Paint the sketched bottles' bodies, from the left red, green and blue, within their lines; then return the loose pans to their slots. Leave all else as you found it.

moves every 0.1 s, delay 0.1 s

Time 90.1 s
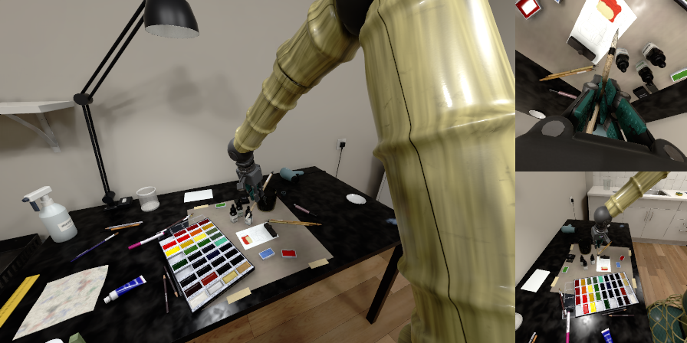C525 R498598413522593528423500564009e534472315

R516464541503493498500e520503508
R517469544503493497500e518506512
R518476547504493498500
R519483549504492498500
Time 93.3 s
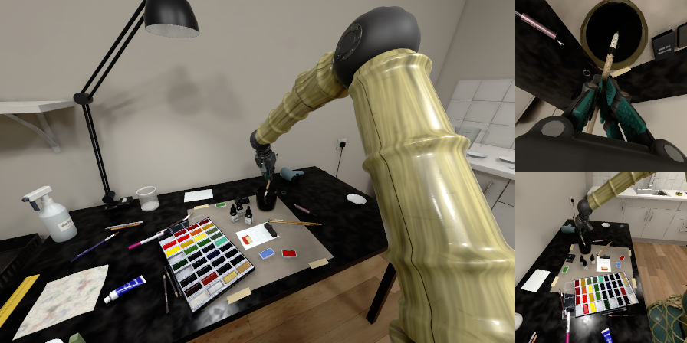C525 R514598456521588542410500544009e544487337

R501474490499498500500
R503471480499497500500
R505475465498496501500
R505487454497495501500e523478469
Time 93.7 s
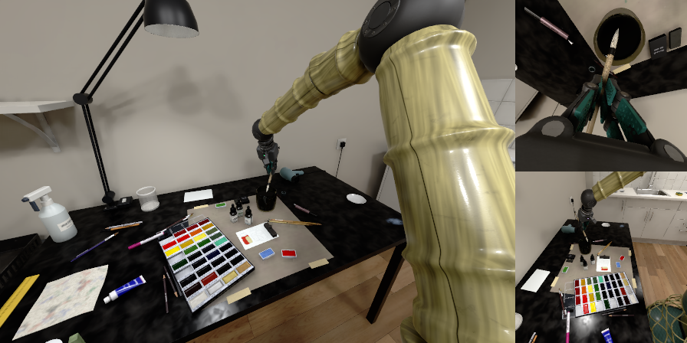C525 R516586449519589542409500541009e550481330

R506500450496495500500e523481470
R508509448496495500500e522484472
R507515448496494501500e520486475
R506519448496494501500e518488477
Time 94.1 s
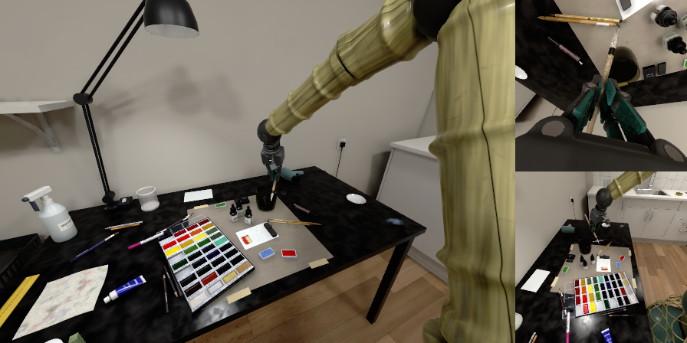C525 R518587428515591540406501534009e560473317

R507522449496495501500e516490479
R507524451497495501500e514492481
R507525451497494501500
R506525453497494501500
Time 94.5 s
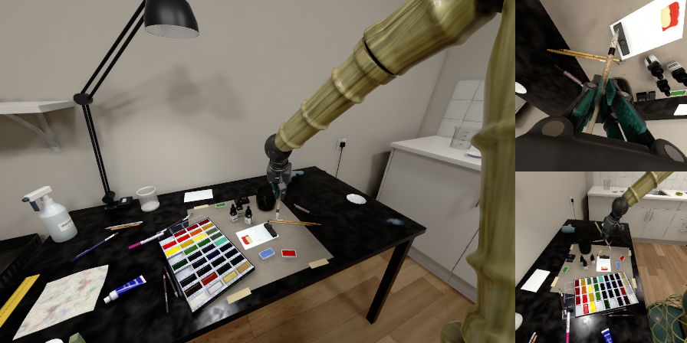C525 R521596406510592537403500525009e566468307

R505523458497495501500
R504521465497496500500e504497492
R503515475
R502510484498499500500
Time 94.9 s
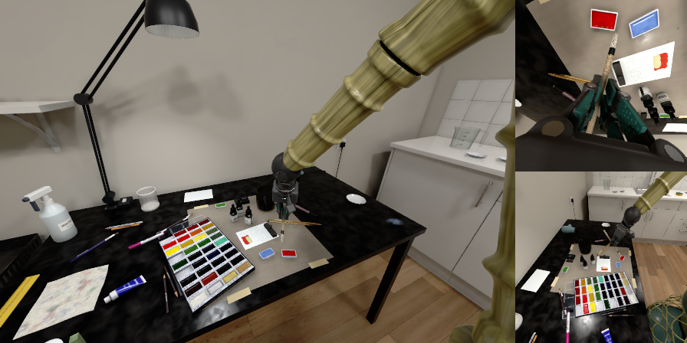C525 R523606389506594535402500518009e567465301

R501505491499499501500
R501504495
hold
R499500499
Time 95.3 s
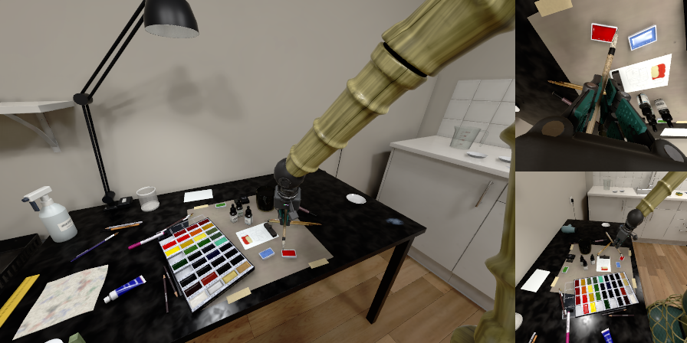C525 R524608386505594534402499518009e567465300

hold
hold
R504506504500499499500
R507512509
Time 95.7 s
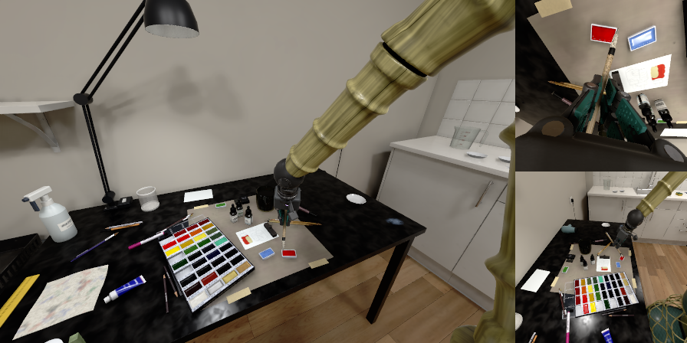C525 R524608386505594534402499517009e567465300

R508517511
R508516509
R512511504
R514505500e508502503
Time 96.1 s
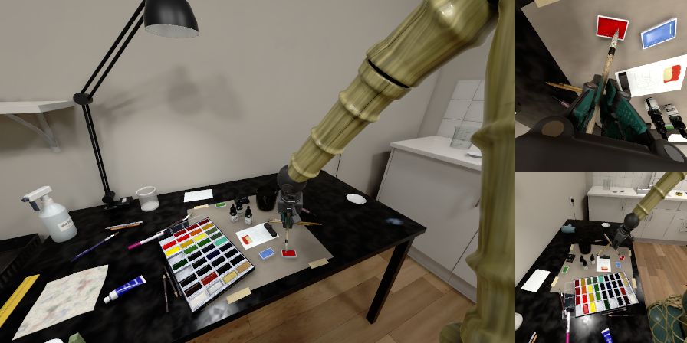C525 R528615390506594534401500517009e564467306

R503502499e504501502
R492500500e494501502
R498500500e498500500
R511499499e509500498
